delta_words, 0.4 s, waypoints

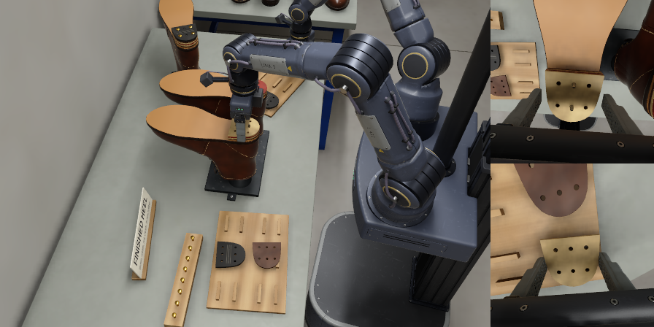R 165 1159 1385, 0 100 0, 63 0 77, 70. L -12 950 909, 0 100 0, 16 0 99, 82. Base. Camera 1189, -1 77 63, 100 1 0

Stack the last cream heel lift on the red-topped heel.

R left 13 up 55 near 28 ccw 3 close 10 L right 13 up 28 near 51 cw 10 B500500500
